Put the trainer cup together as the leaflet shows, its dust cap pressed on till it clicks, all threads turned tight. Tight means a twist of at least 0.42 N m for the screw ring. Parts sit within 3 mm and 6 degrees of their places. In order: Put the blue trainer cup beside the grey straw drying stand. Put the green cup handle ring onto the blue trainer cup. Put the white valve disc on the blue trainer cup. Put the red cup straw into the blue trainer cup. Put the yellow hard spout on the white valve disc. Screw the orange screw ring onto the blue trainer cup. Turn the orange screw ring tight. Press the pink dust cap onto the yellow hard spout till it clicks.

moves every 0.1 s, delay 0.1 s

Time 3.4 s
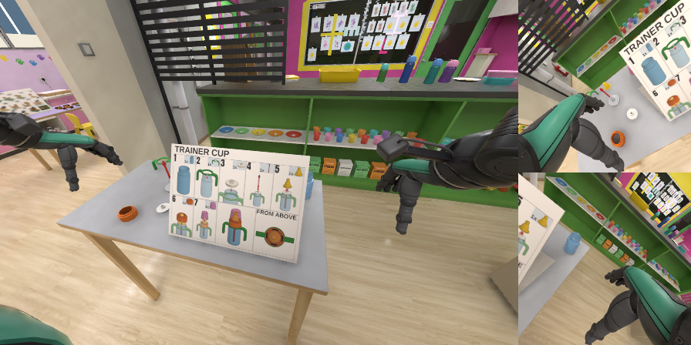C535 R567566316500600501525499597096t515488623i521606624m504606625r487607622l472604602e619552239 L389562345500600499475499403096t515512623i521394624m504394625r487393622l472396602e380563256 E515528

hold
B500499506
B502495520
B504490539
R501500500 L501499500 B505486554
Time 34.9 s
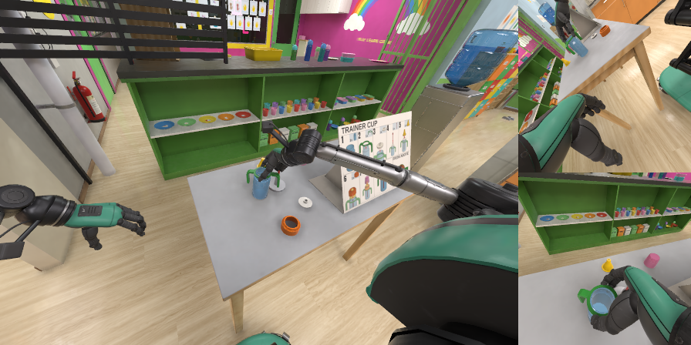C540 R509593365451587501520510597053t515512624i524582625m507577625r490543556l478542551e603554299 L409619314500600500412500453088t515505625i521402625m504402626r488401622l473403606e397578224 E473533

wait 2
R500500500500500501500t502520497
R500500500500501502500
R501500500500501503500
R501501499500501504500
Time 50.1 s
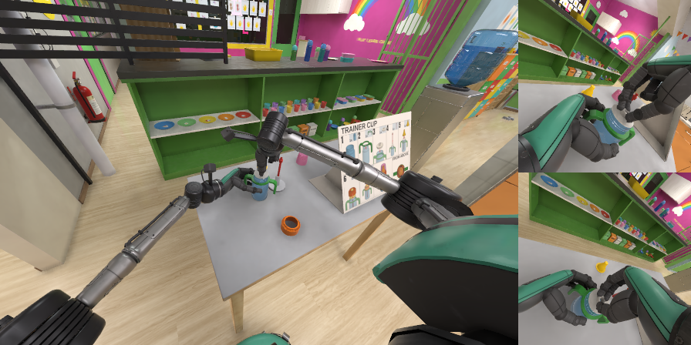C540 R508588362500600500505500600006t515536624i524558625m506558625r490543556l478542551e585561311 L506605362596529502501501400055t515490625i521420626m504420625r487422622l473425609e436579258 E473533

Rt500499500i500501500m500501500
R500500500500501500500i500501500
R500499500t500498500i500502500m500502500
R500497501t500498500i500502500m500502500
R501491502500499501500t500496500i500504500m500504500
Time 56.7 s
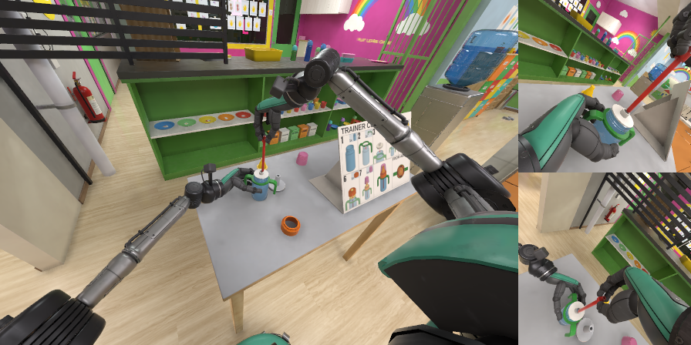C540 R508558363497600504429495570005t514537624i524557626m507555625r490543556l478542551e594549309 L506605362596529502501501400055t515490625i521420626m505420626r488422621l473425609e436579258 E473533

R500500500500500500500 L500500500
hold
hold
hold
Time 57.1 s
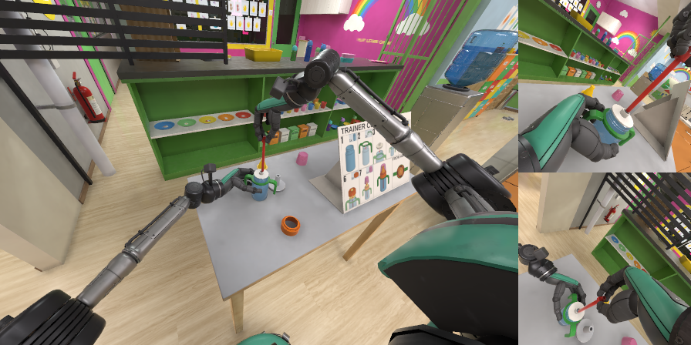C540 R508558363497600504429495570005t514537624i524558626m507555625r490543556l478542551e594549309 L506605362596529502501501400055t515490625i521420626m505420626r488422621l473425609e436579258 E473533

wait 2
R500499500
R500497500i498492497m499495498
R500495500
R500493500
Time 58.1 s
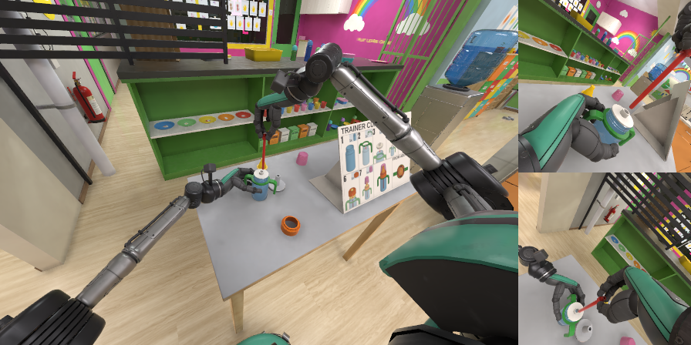C540 R508556363497600504429495570004t514537624i523558626m506555625r490543556l478542551e593549310 L506605362596529502501501400055t515490625i522420625m504420626r488422621l473425609e436579258 E473533

hold
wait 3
R499501500
R498502499
R497503498
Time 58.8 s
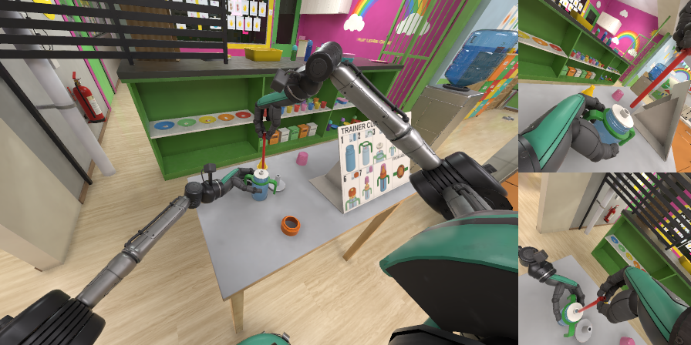C540 R508556363497600504429495570004t514537624i523558626m506555625r490543556l478542551e593549310 L506605362596529502501501400055t515490625i522420625m504420626r488422621l473425609e436579258 E473533

R498504498
R499505499
R500505500
R500505500i499491496m500496498
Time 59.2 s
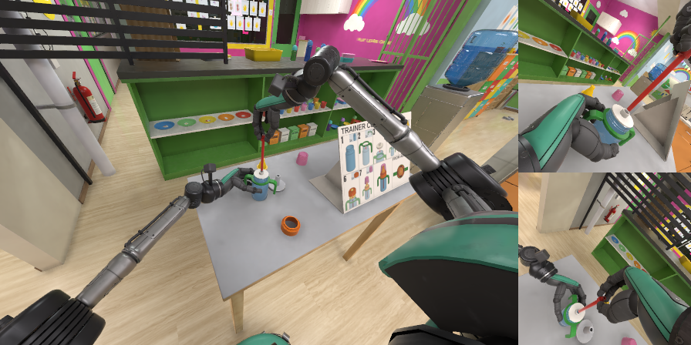C540 R507557362497600504429495570004t514537624i523558626m506555625r490543556l478542551e593549310 L506605362596529502501501400055t515490625i522420625m504420626r488422621l473425609e436579257 E473533

R500506500
R500506500
R500505500
R500505500
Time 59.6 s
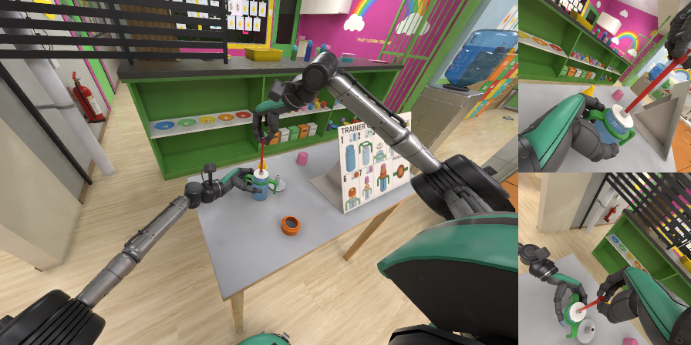C540 R507560363497600504429495570004t514537624i524557625m506555625r490543556l478542551e594550309 L506605362596529502501501400055t515490625i522420625m504420626r488422621l473425609e436579257 E473533

R500505500
R500504500
hold
hold
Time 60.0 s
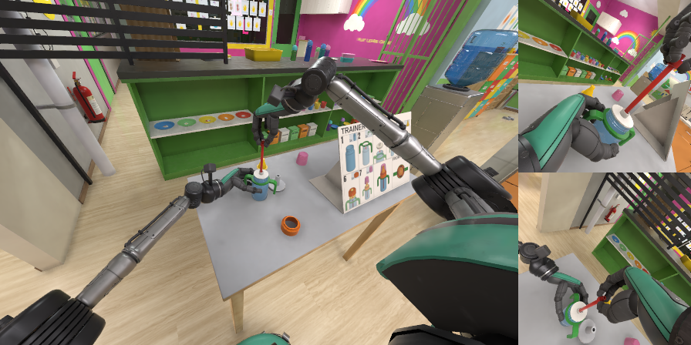C540 R507562363497600504429495570004t514537624i524557625m506555625r490543556l478542551e594550308 L506605362596529502501501400055t515490625i522420625m504420626r488422621l473425609e436579257 E473533

hold
R500503500
R500507499
R500513499
R501518499
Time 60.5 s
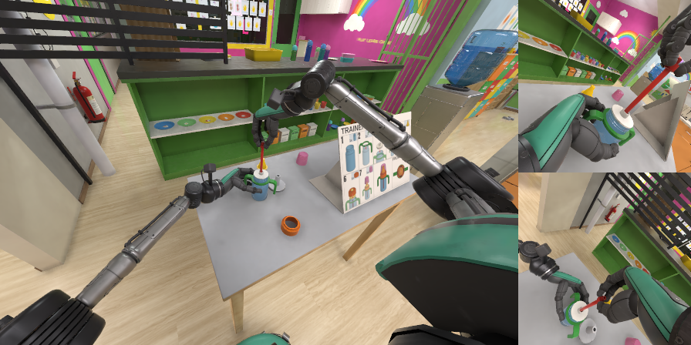C540 R507564362497600504429495570004t514537624i524557625m506555625r490543556l478542551e595550308 L506605362596529502501501400055t515490625i522420625m504420626r488422621l473425609e436579257 E473533

R501523499
R501525499
R500525499
R500524500
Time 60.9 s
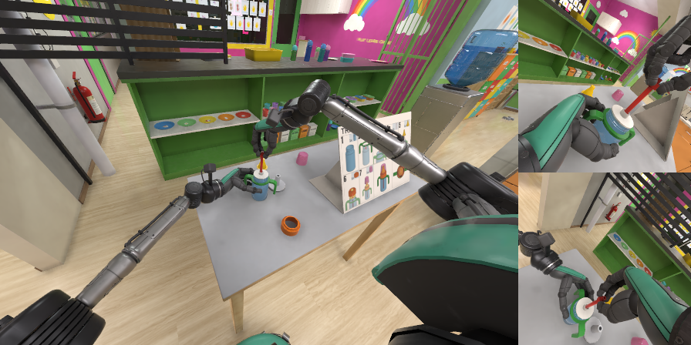C540 R507574362497600504429495570004t514537624i524557625m506555625r490543556l478542551e598552305 L506605362596529502501501400055t515490625i522420625m504420626r488422621l473425609e436579257 E473533

R500524499
R501523499
R501520499 Li499508499m501505499r499501500
R501515500
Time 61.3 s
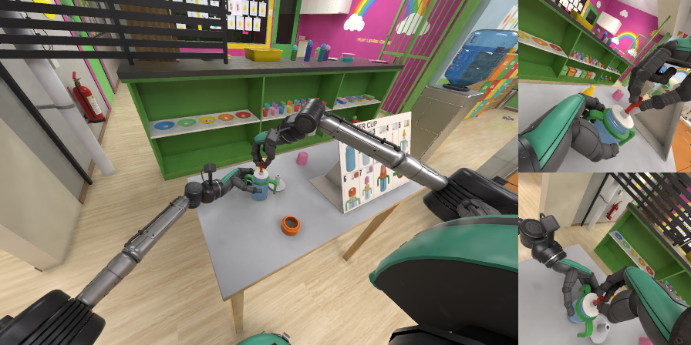C540 R507582362497600504429495570004t514537624i524557625m506555625r490543556l478542551e599553303 L506605362596529502501501400055t515490625i522420625m504420626r488422621l473425609e436579257 E473533

R500510500500499500500
R500506500t502509497i498493498m500497499
R500503500t501503499i499498499m500499499
R500501500500501500500t500499500i500501500m500501500
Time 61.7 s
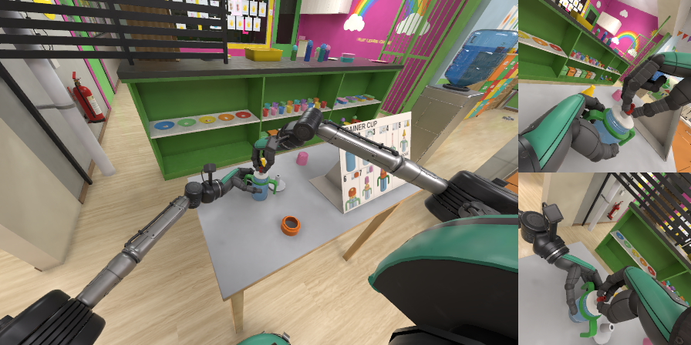C540 R508586362497600504428495569005t514536624i524557625m506556625r490543556l478542551e600554303 L506605362596529502501501400055t515490625i521420625m505420626r487422621l473425609e436579257 E473533

Rt500499500i500501500m500501500
Rt500498500i500502500m500502500
Rt500498500i500502500m500503500
Rt500494500i500506500m500508500r500499501l500499501
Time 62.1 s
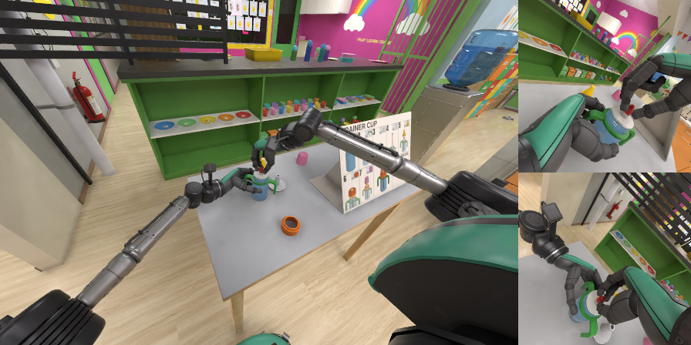C540 R508586362497600504429495570009t514534624i524560625m506558625r490543556l478542551e600554303 L506605362596529502501501400055t515490625i521420625m505420626r487422621l473425609e436579258 E473533

Rt501493500i500508500m500510500r500499502l501498503
Rt501494500i500506500r500498506l501498505
Rr500499504
Rr500498506
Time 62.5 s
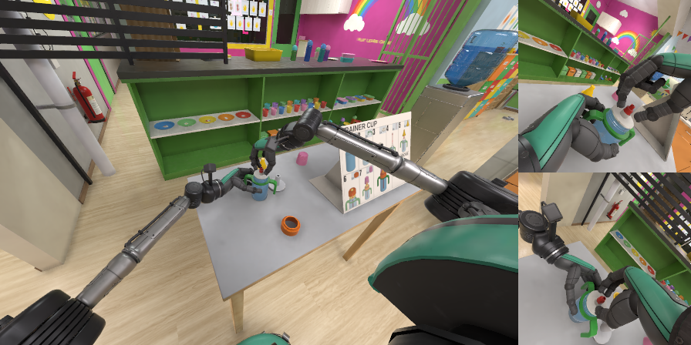C540 R508586362497600504429495570024t514528624i524567625m506567625r490542560l479539555e600554303 L506605362596529502501501400055t515490625i521420625m505420626r487422621l473425609e436579258 E473533

R500498500r500499505l500500502
R500495500i499500500m501500500
R500491501l500500502
R501487503r500500501l500500502
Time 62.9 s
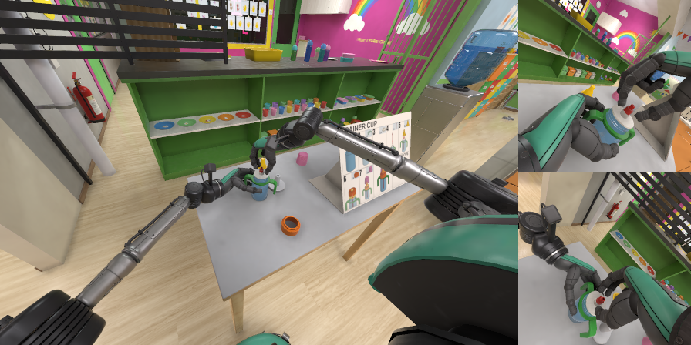C540 R508585362497600504429495570025t514527624i524567625m506568625r490540565l479539557e600553303 L506605362596529502501501400055t515490625i521420625m505420626r487422621l473425609e436579257 E473533

R502487510t501499500i500501500
R502490519500499500500
R503499530
R504510540500498500500l501500501
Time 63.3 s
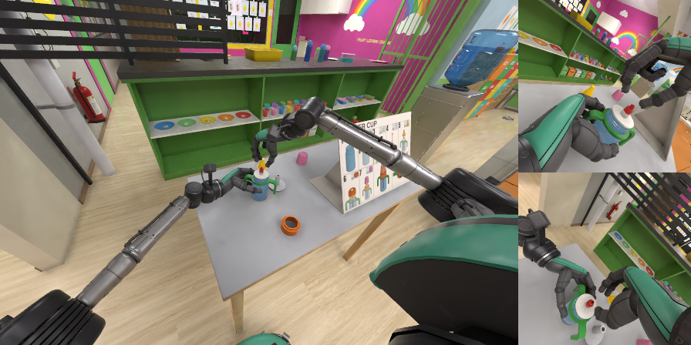C540 R508581367497600503428495569026t515526624i524568625m507568625r490540566l478539559e598554305 L506605362596529502501501400055t515490625i521420625m505420626r487422621l473425609e436579258 E473533

R505519546500497500500 Li499508499r501502500
R505524548
R504526548501498500500
R503528547501498500500
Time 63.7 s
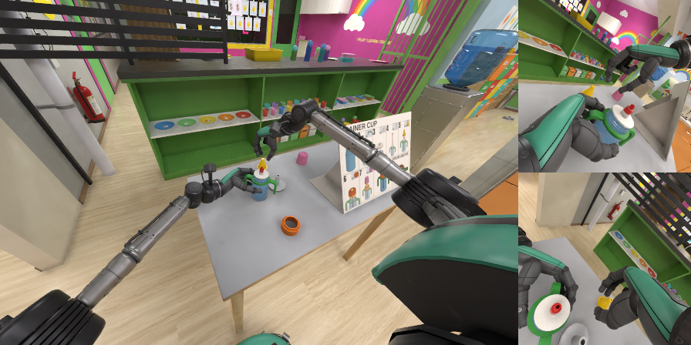C540 R510588386496600503426496567027t515526624i524568625m507568625r490540566l479539560e589558309 L506605362596529502502501400055t515490625i521420625m505420626r488422621l473425609e436579257 E473533

R501526543501498500500
R501523537501498500500
R501518527
R501512517501499500500
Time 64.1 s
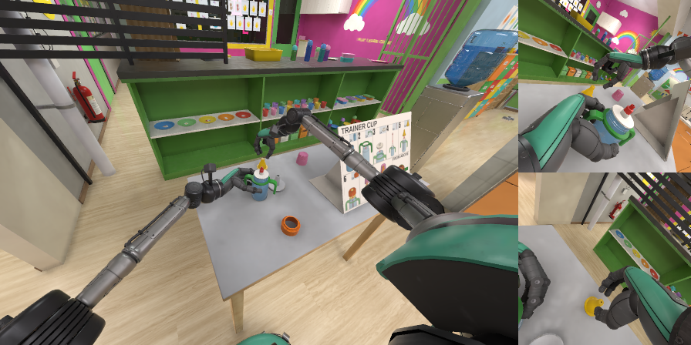C540 R511598402496600502424496565027t515526624i524568625m507568625r490540566l479539560e576561315 L506605362596529502501501400055t515490625i521420625m505420626r488422622l473425609e436579257 E473533

R500506509
R500502504
hold
hold
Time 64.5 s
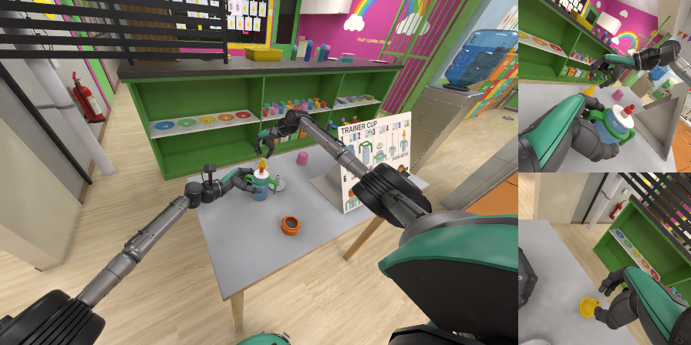C540 R511600405496600503424495564027t515526624i524568625m507568625r490540566l479539560e571562317 L506605362596529502501501400055t515490625i521420625m505420626r488422622l473425609e436579257 E473533

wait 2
R500502501
R500506501
R500512502
R501516502t500502500i500498500m500497500
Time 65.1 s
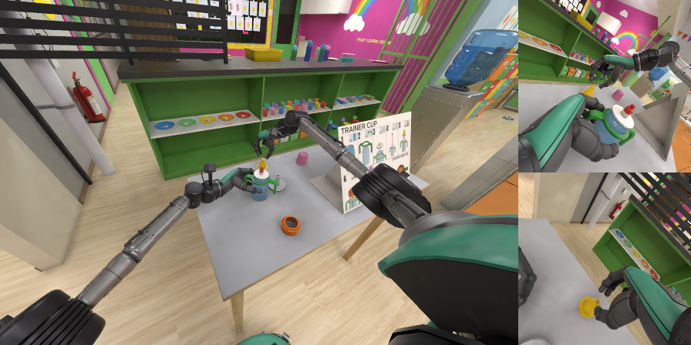C540 R511601406496600503424495564027t515526624i524568625m507568625r490540566l479539560e571562316 L506605362596529502501501400055t515490625i521420625m505420626r488422622l473425609e436579258 E473533

R501515501t500504500i500496500m500495500
R500511500500500499500i500496500
Rt500503500i500496500m500495500
Rt500503500i500496500m500495500
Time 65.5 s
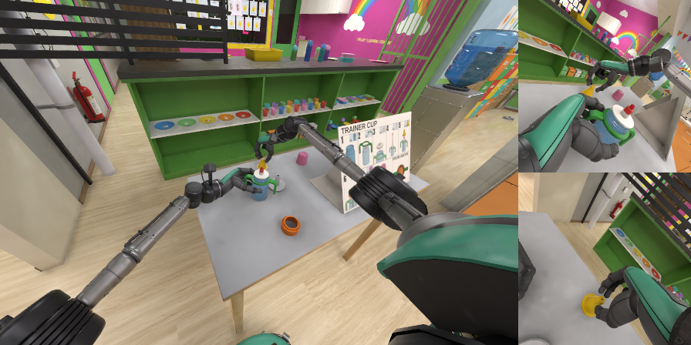C540 R511607406497600503424495564020t515529624i524565625m507564625r490540566l479539560e570564316 L506605362596529502501501400055t515490625i521420625m505420626r488422622l473425609e436579257 E473533

Rt499503500i500496500m500495500
Rt499503500i500496500m500495500
Rt500504500i500495500m500497500
R500500500t500499500i500495500m499500500
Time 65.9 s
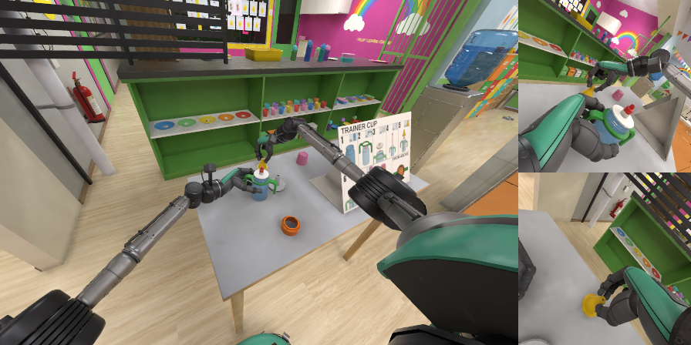C540 R511607406497600503424496564013t515531624i524560625m507559626r490540566l479539560e570564316 L506605362596529502501501400055t515490625i521420625m505420626r488422622l473425609e436579257 E473533

Ri500495500
Rt500504499i500499500m500497499
Rt501511498i499498499m500494498r500500498l500500498
Rt501511497r500500497
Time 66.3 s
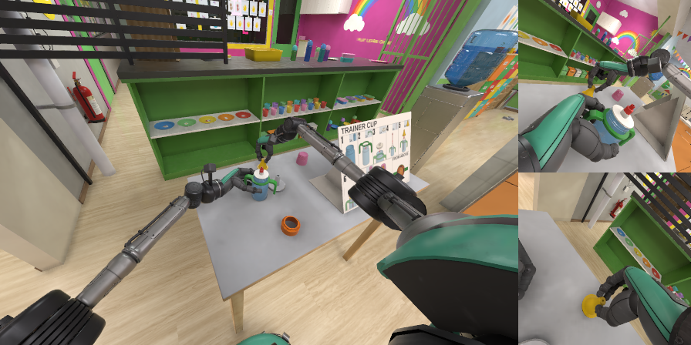C540 R511607406497600503424496564012t515530624i524556626m506558626r490540566l479539560e570564316 L506605362596529502501501400055t515490625i521420625m505420626r488422622l473425609e436579258 E473533

R500499500t501511497i499497498l501500497
R500497500i499496498m500494497r500500497l501500497
R500493499i499495498r500500497
R500487496500498500500t500510497r500500497l500500498e507494500
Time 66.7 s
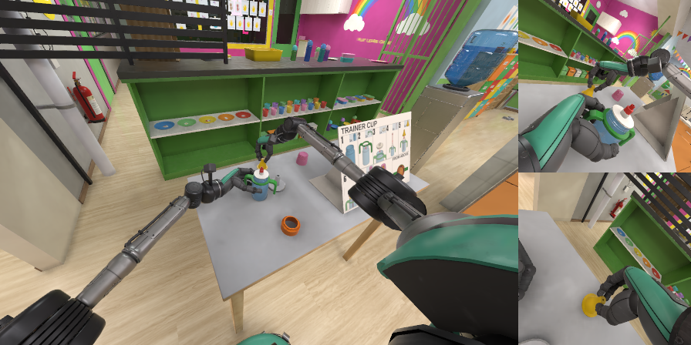C540 R511606406497600503424496564009t516533624i524558625m507557626r490540562l479539556e570563316 L506605362596529502501501400055t515490625i521420625m505420626r488422622l473425609e436579257 E473533

R499479490500496500500t500511497r500500497l500500498
R499472482500493500500l500500498
R497468474500490501500r500501497l500501498
R497465467499487501500t500513496i499494498m499493497l500501498
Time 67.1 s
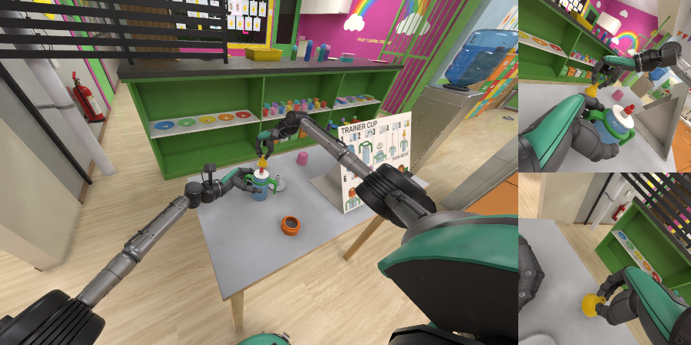C540 R511599402497600503420496560009t516533624i524557625m507557625r490540559l479539554e574561316 L506605362596529502501501400055t515490625i521420625m505420626r488422622l473425609e436579257 E473533

R497463462499485500500t500514496m499492497
R497462461499484500500r499501499l500501499
R496462460499484500500r499501499l500501499
R496464460499484500500
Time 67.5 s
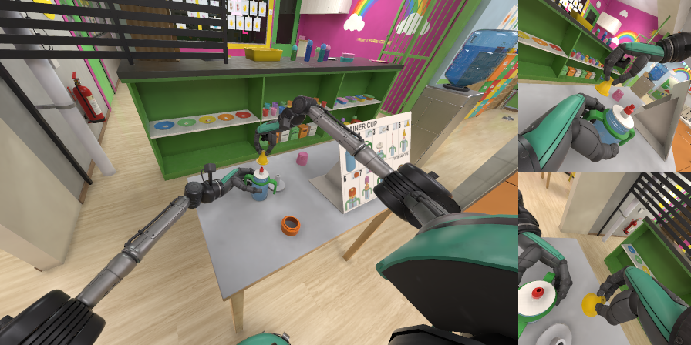C540 R509585388497600503410496544009t516533624i524557625m506557626r490541557l479541552e582558313 L506605362596529502501501400055t515490625i521420625m505420626r488422622l473425609e436579257 E473533

R496467459499484500500
R496474459499484500500r500501499
R497484463499485500500e511494495
R497496470499487500500
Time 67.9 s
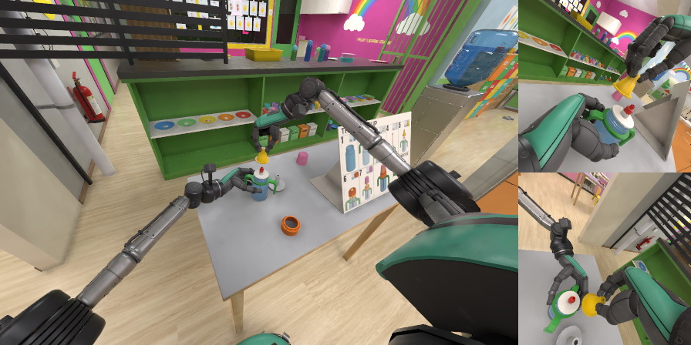C540 R508572372496600502403496524009t516533624i524557625m506557626r490542557l478541551e587555312 L506605362596529502501501400055t515490625i521420625m505420626r488422622l473425609e436579257 E473533

R499506479499491501500
R499513488499495501500
R500515495499498500500
R499512498
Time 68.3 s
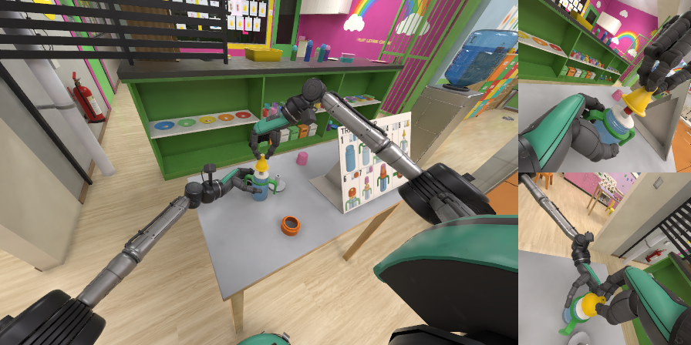C540 R507574363496600501401496511009t516533624i524557625m506557626r490542556l478541551e591555309 L506605362596529502501501400055t515490625i521420625m505420626r488422622l473425609e436579258 E473533

R500507499
R500503500
Lm499504499
hold
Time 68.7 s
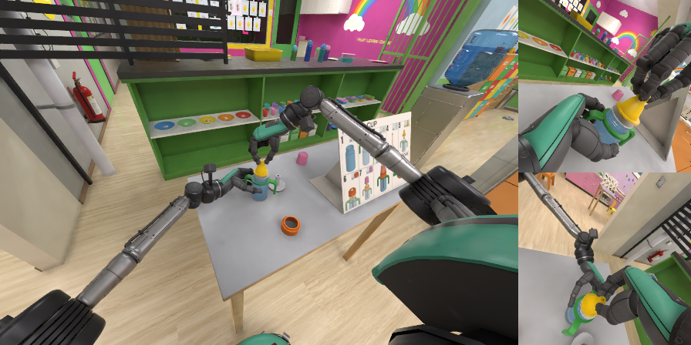C540 R507577362496600500401496511009t516533624i524557625m506557626r490542556l478541551e591556309 L506605362596529502501501400055t515490625i521420625m505420626r488422622l473425609e436579258 E473533

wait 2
R500500500501500500500
R501501500502500499500
R502502500503500499500
R501503500503500499500
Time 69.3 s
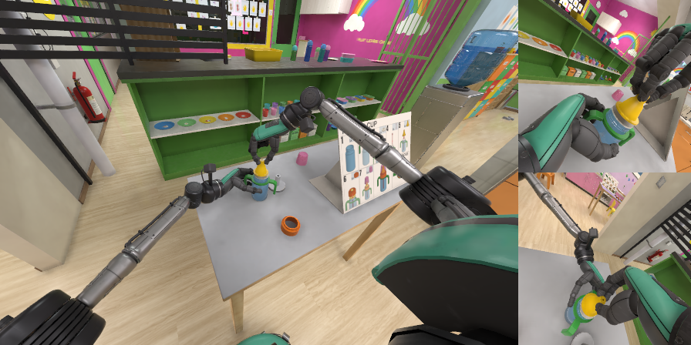C540 R507578362496600502401496510009t516533624i524557625m506557626r490542556l478541551e592556308 L506605362596529502501501400055t515490625i521420625m504420626r488422622l473425609e436579258 E473533

R501504500
R500504500
R500505500
R500504500
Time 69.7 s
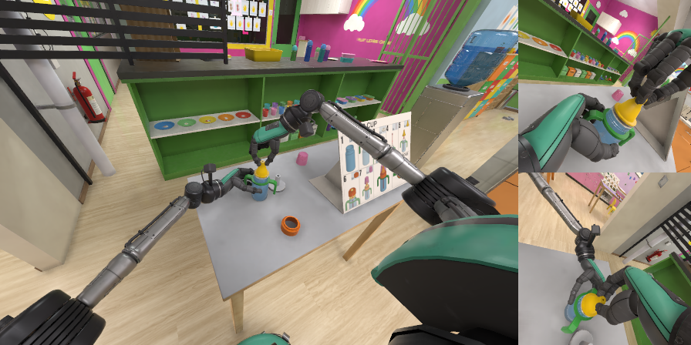C540 R508579362497600504401497510009t516533624i524557625m506557626r490542556l478541551e593556308 L506605362596529502501501400055t515490625i521420625m504420626r488422622l473425609e436579258 E473533

R500504500
hold
hold
R500500500
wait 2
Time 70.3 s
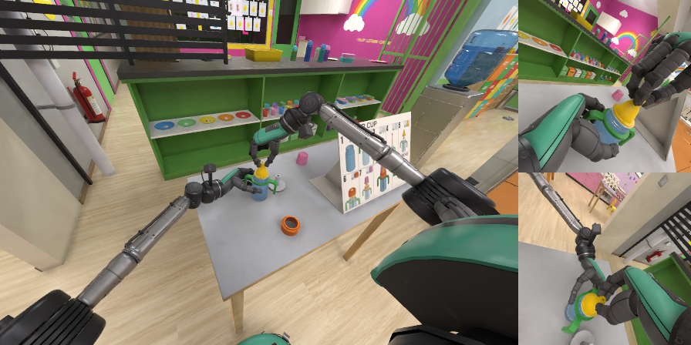C540 R508580362497600504401497510009t516533624i524557625m506557626r490542556l478541551e593556307 L506605362596529502501501400055t515490625i521420625m504420626r488422622l473425609e436579258 E473533

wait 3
R500500500500499500500t500507498i499497499m500496498
R500500501500498500500t499500500i500499500m500499500
R500500501500499500500t500499500i500501500m500501500
R500500500500501500500t500499500i500502500m500502500
R500499500t500498500i500503500m500503500
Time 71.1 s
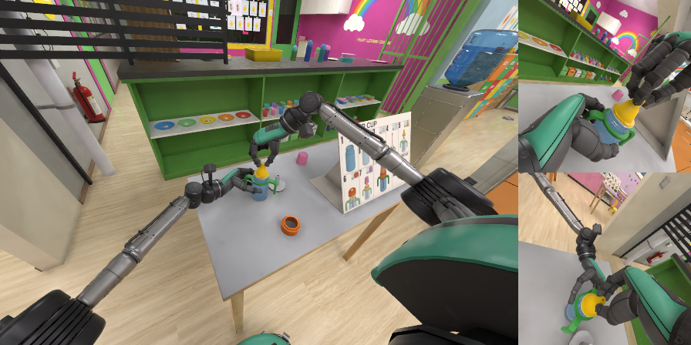C540 R507580363497600504400497509011t515531625i524558625m506558626r490542556l478541551e592557308 L506605362596529502501501400055t515490625i521420625m504420626r488422622l473425609e436579258 E473533

R500496500t500498500i500503500m500503500
R501491499t500492500i500509500m500510500r500500503l500499502
R501488496500498500500t500499500i500503500m500503500r500499504l501498505
R503489491500494500500t500495500i500506500m500507500r500497505
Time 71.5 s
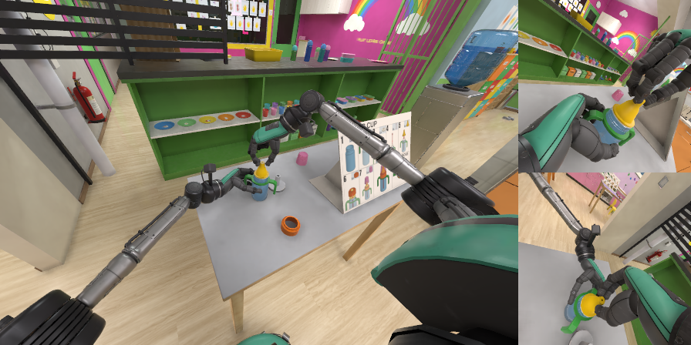C540 R508579362497600504401497510019t515529625i524562625m506562626r490542557l478541551e593556308 L506605362596529502501501400055t515490625i521420625m504420626r488422622l473425609e436579257 E473533

R505495485499490500500t500492500i500509500m500509499r500499506l500499503
R508505479499485499500t500486500i500515500m500515499l500500502
R510513474499482499500t500483500i500518500m500517500r500501503l500500502
R513518472499480499500t500482500i500517500m500517500r500500502
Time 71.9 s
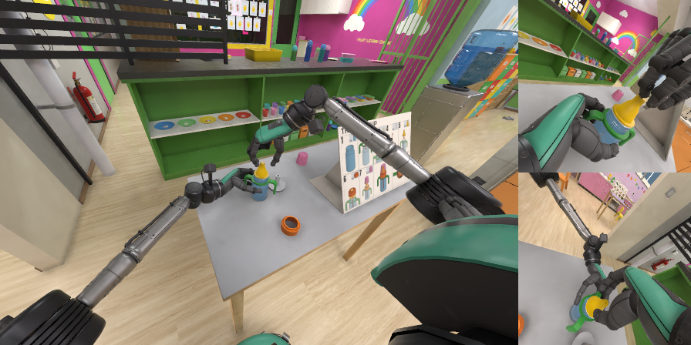C540 R509577357497600504400497497039t515520625i524573625m506574625r490540563l478539556e594555307 L506605362596529502501501400055t515490625i521420625m504420626r488422622l473425609e436579258 E473533

R515520472499480499500t500488500l500500502 Lt498486498i500508499
R516523473499479499500i500506500
R517524474499479499500r500500501
R519524476499479499500l501500501
